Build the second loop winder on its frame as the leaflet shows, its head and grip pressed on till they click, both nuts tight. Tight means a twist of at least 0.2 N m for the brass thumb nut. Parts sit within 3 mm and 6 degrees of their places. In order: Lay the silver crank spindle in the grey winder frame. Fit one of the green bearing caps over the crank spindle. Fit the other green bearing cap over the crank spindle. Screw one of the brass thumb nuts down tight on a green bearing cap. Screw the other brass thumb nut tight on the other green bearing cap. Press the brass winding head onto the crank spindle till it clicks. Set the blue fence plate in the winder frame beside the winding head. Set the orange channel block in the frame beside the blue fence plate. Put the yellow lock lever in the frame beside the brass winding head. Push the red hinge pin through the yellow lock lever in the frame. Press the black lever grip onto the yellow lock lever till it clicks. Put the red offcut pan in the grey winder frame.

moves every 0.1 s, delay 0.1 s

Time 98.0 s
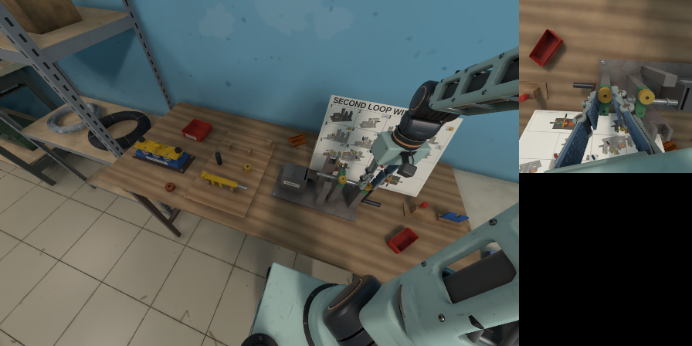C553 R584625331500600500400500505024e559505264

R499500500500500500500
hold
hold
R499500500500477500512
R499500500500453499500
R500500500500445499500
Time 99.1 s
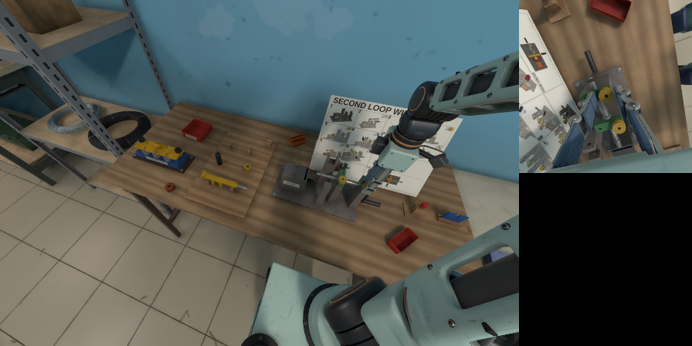C554 R584625331501600500467500406036e562505262

R501500500499445500500e511502496
R500500501499445500500
R500500500500445500500
R500500500500446499500
R500500500500444499500e513503494
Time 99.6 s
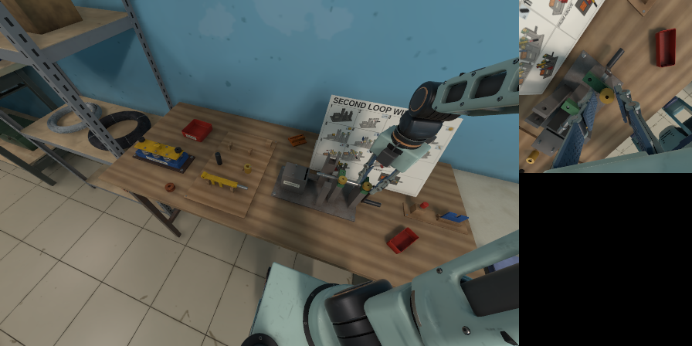C554 R584625331500600500565500424036e566506260

R500500500499446500500
R501500500499446500500
R499500500500445500500e519506493
R499500500500446499500
R500500500500445499500e524510491
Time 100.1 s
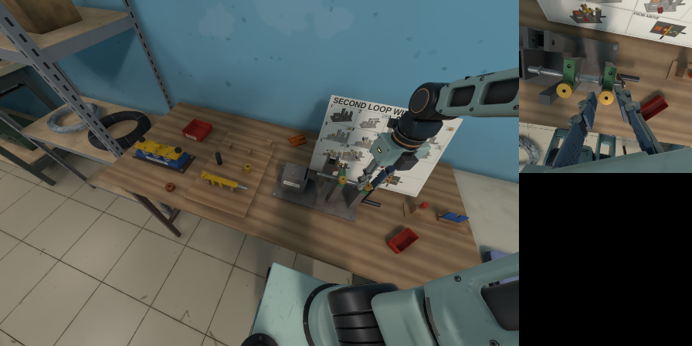C554 R584625331500600500598500519036e574508257

R500500500500446500500
R501500500500446500500
R500500500500445499500
R500501500500445499500e532520493
R500501500499445499500
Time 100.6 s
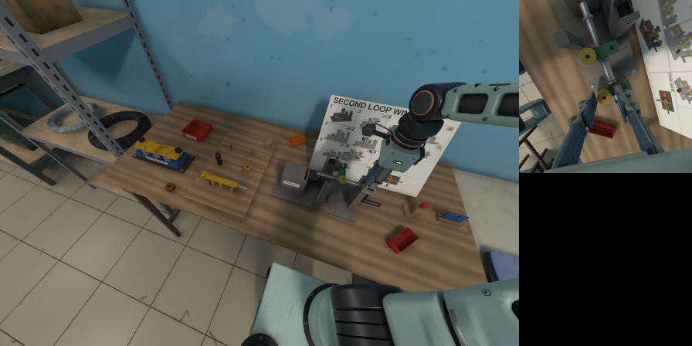C554 R584625331500600500534499594036e588515252

R500500500499445499500
R500500500500446499500
R500500500500445500500e529527496
R500501500500445500500
R500501501500453499464
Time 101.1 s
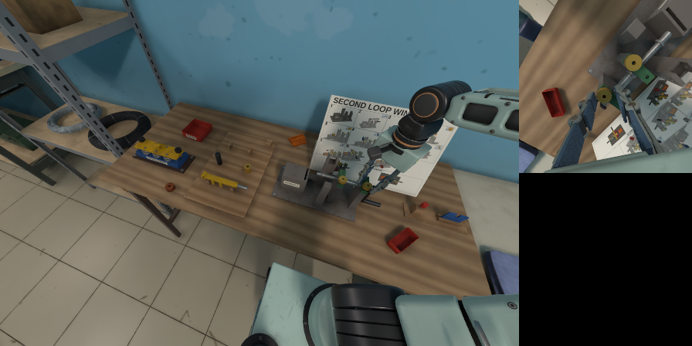C553 R584625331500600500435500576036e605528249

R499500500500492499500
R499500500500533501500
R497500500500552501500e478477502
R498499501500557501500
R497499501500557501500
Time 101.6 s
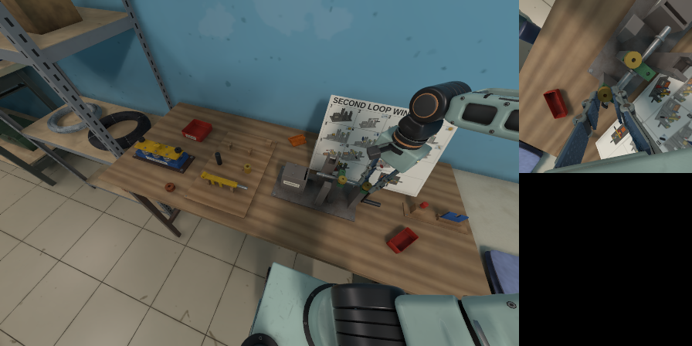C553 R585625330501600500456500590024e604527250

R497499502501557501500
R497499502501556501500
R497499503501556501500
R497499503501556501500e471483508
R497499504501556501500
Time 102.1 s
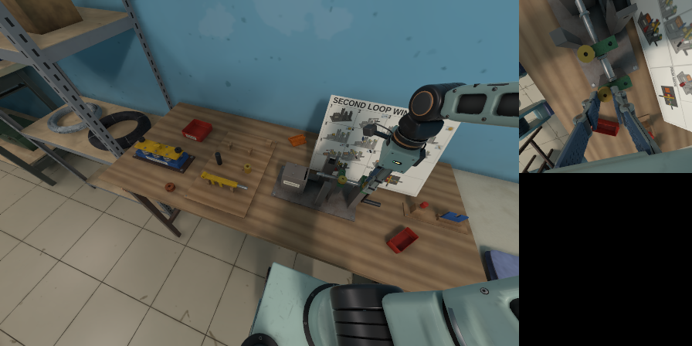C553 R585625330501600499556500583024e587515253

R497500504502557501500
R498500504502556501500
R498500505502556501500e479492507
R499500505502556500500e482494507
R499500505502556500500e483494506
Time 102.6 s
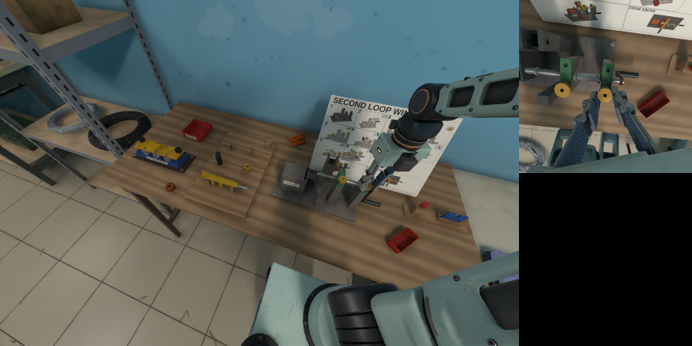C553 R584625330500600499600500492024e574508258

R500500505502556500500
R500500505502556500500
R501500504502557500500
R501500504502557500500
R502500503502557500500
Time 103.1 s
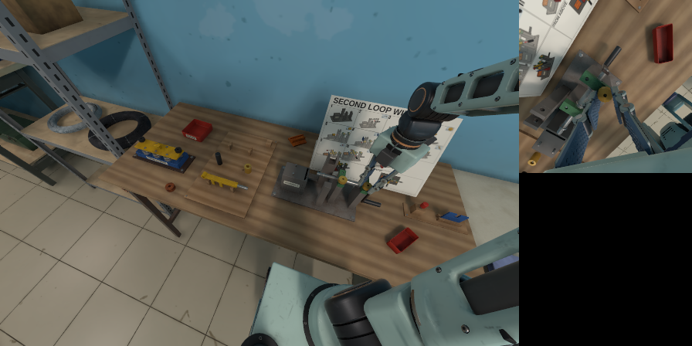C553 R584625330500600499543499410024e566506261

R502500503502556499500e492498501
R502500502502556499500
R502500502502557499500
R502500501502556500500
R502500500502557500500
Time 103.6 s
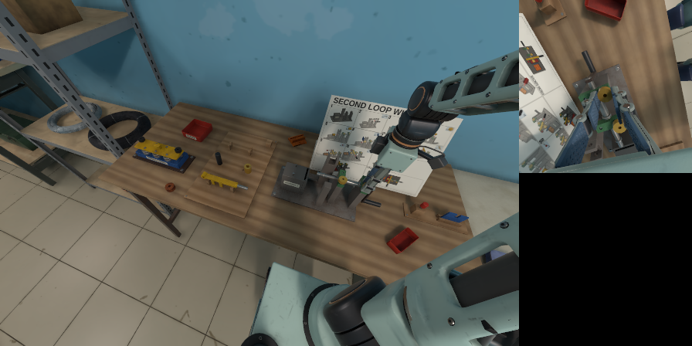C554 R584625331500600499444499417024e562505263

R502500500501556499500
R501500500500556499500
R501500499500552499500e497500500
R500500499500533499500
hold
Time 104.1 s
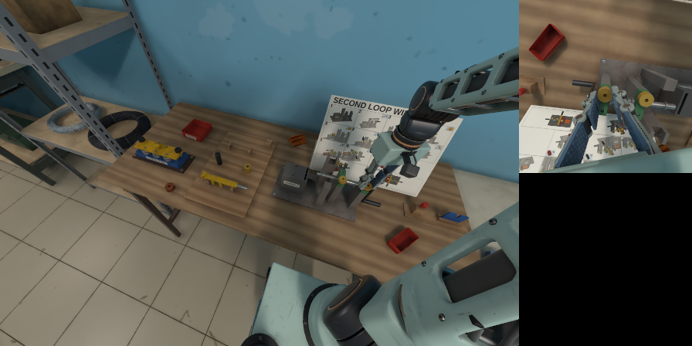C554 R584625331500600500400500502024e559505264

hold
R499500499500500500500
hold
hold
R499500499500476499512
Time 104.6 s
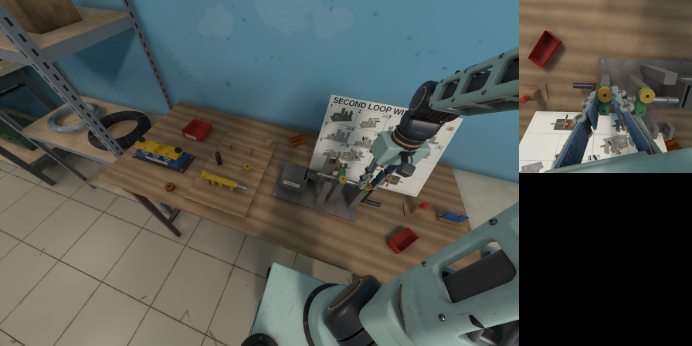C554 R584625331500600500400500506024e559505264

R499500499500453499500
R500500500500444499500
R500500500500445500500
R500500500499445500500e508501497
R500500500499445499500
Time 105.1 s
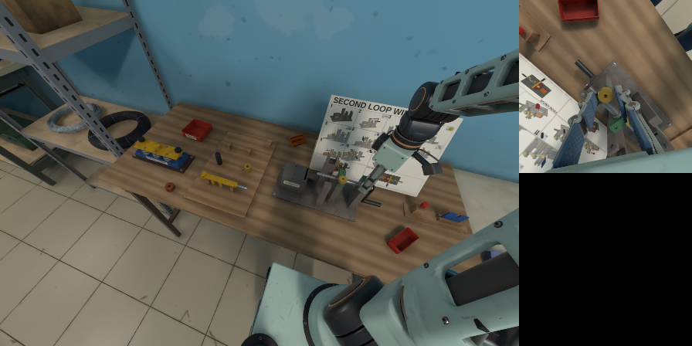C554 R584625330500600500431500428036e560505263

R501500501500445499500
R500500500500445500500
R500500500500446500500e509501496
R500500500500446500500
R500500500499444499500
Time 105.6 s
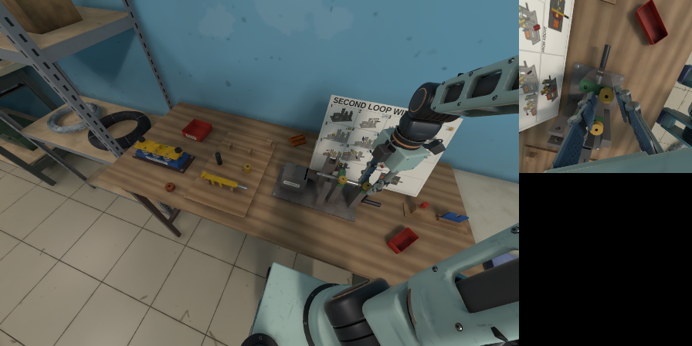C553 R584625331500600501528501404036e564505261

R500500501499444499500
R500499501500446500500e514504495
R500500500500445500500
R500500499500445499500
R499500500499444499500e519506493
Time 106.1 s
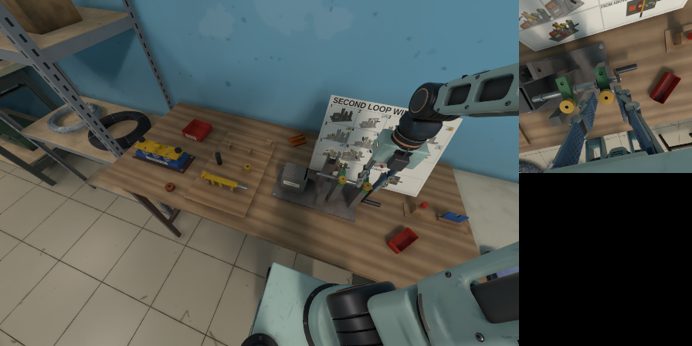C553 R584625331500600501597500477036e570507259

R500500500499446499500
R501500500500445500500
R500500500500446500500e527512491
R500500500500446499500
R500500501500446499500
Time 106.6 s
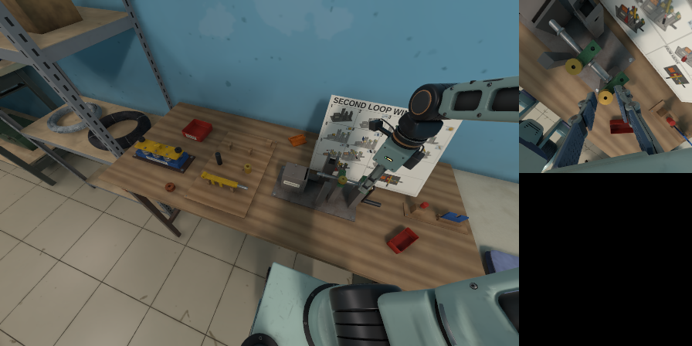C553 R584625331500600500568500573036e582512254

R500500500499446499500e531519493
R500501500499446499500
R500501500500446500500
R500500500500446500500
R500500500500445499500
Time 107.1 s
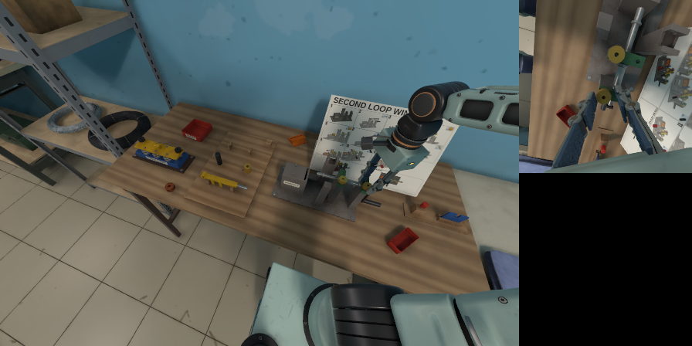C554 R584625331500600500472500596036e598522250

R500500500500445499500e528527498
R500501500499453499464
R500501500500491500500
R499500500500533501500
R499499499500552501500
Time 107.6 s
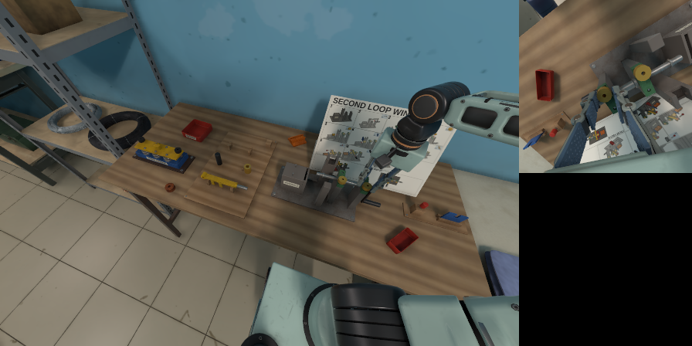C554 R585626330500600500424500566026e609532249

R498499501500556501500
R497499501500557501500
R497499502501556501500e470477505
R497499502501556501500
R497499503501556501500
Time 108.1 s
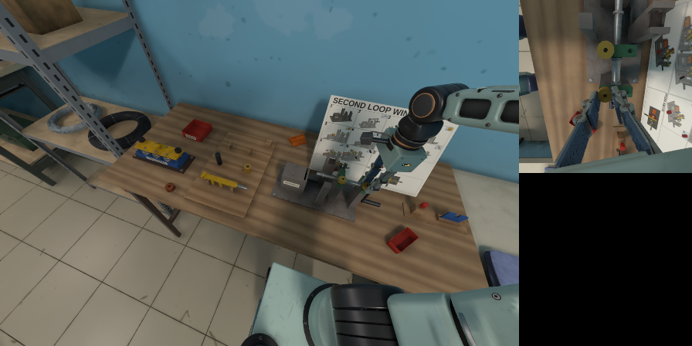C553 R585626330500600500518500598024e594519251

R497499503501556501500e470483508
R497499504501556501500
R497499504501556501500
R498499504501556501500e475489508
R498499505502557501500e479492507
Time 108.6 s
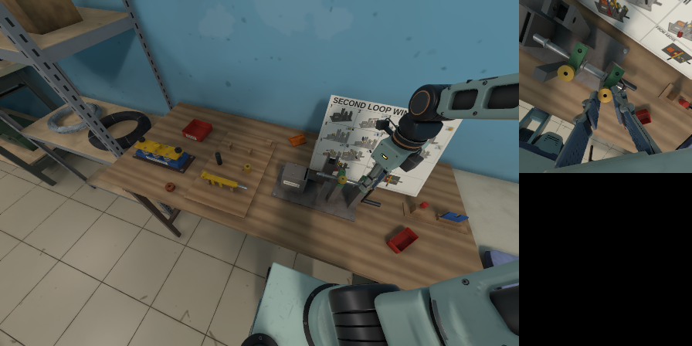C553 R584626330500600499594500534024e578510256

R499499505502556500500e481494507
R499499505502556500500e482495507
R500499505502556500500e484495506
R500499504502557500500e486496505
R501500504502556500500
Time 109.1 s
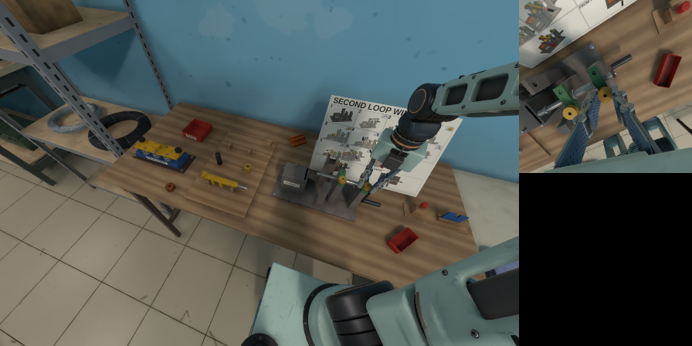C553 R584626330500600499576499435024e569507260

R501500504502556500500
R502500503502557500500
R502500503502556499500
R502500502502557499500
R502500502502557499500
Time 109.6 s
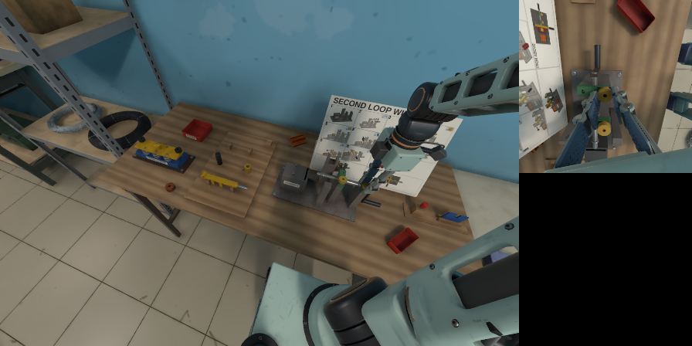C553 R584626330500600499482499402024e563505263

R502500501502556500500e495499500
R502500500502556500500
R501500500501556499500
R501500500500556499500
R501500499500552500500
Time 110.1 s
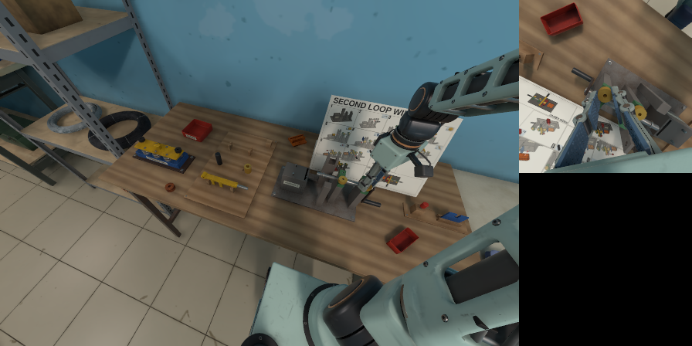C554 R584626331500600500405500468024e560505264

R500500499500531500500
R500500499500510499500
hold
hold
R499500499500477499512
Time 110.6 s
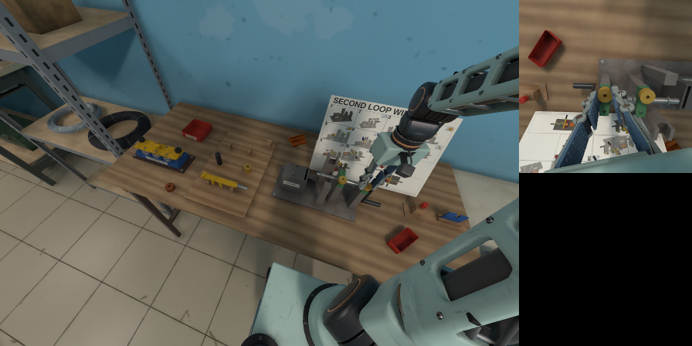C554 R584626331500600500400500506024e558505264

R499500499500453499500e505500496
R500500499500445499500
R501500500500445499500
R500500501500444499500
R500499500499444500500
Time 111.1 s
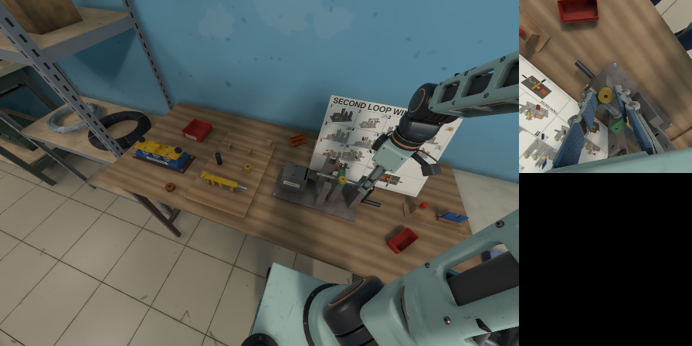C554 R584626331500600501431501428036e560505263

R500499500499445500500
R500500501500446500500e508502496
R500500500500445499500
R500500500500446499500
R499500500500445500500e511502496
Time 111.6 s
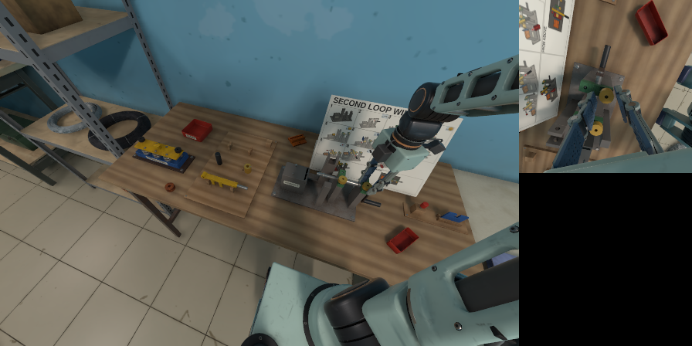C553 R584625331501600500528500404036e563505261

R500500500499445500500
R501500500499445499500
R500500501500445499500e514504494
R500500500500445500500
R500500499500446500500
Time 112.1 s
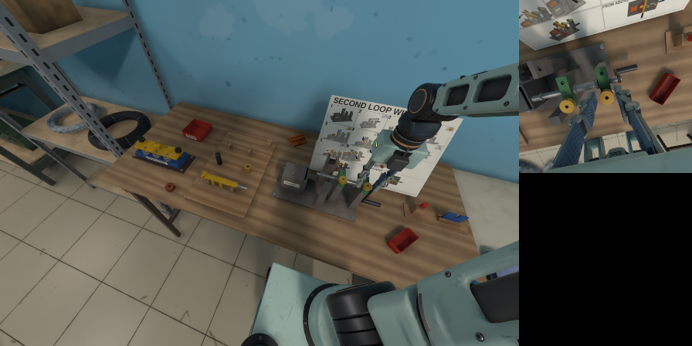C554 R584626331500600500597500477036e570507259

R500500500500445499500e520507493
R500500500499445499500
R500500500499446500500
R500500501500453500464
R500500500500491500500e505503498
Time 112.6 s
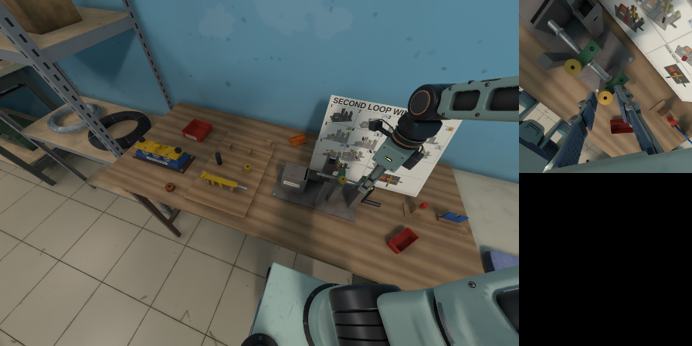C554 R584626331500600500570500572036e581511255

R500501500500534500500
R499500500500552500500
R500500501501555500500e476490508
R500500500501556500500
R500500500500556501500
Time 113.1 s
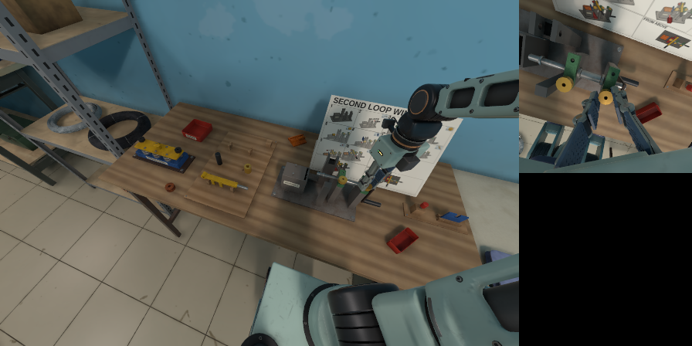C553 R584626331500600500599500512024e575509257

R500500500500555501500
R499500500500554501500
R499500500501555501500e490498504
R498500500501555501500
R498500500501555501500
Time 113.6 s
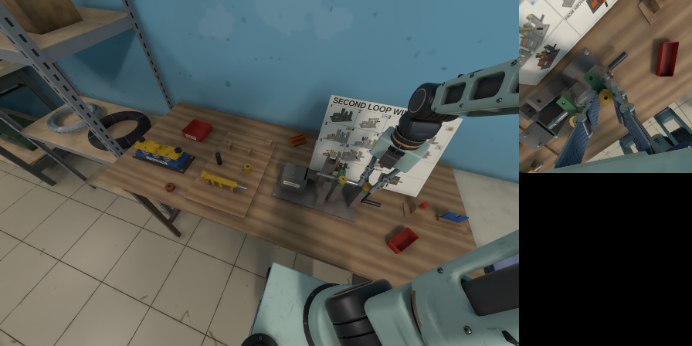C553 R585626330501600500560499420024e566506261

R498500501501555501500
R498500501501556501500
R498500501502555501500
R498501502502556501500e495499500
R500500500500498500500
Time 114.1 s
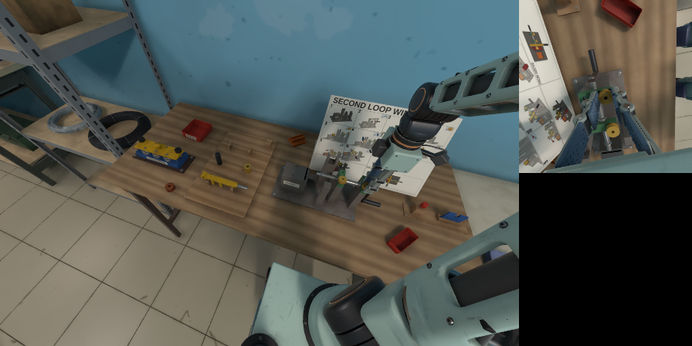C553 R585626330500600500462500407024e561505263

hold
R501500500
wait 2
R501500500500501500500
R501500500500504500500
R501500500500505500500
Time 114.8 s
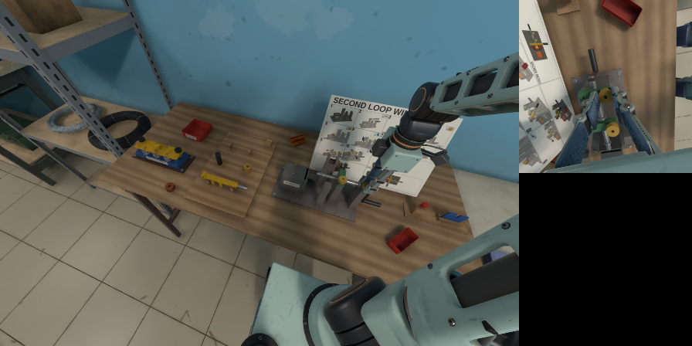C553 R585626330500600499472499404024e562505263

hold
hold
R501500500500501500512
hold
R500500500
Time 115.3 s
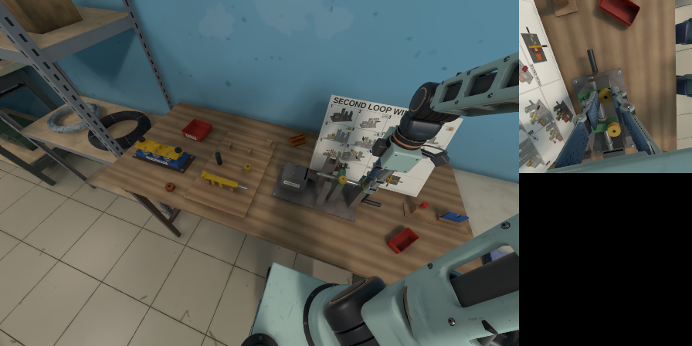C553 R585626330500600499469499405026e562505263

hold
R499499500
R500494500
R499487501
R497482503501498499500
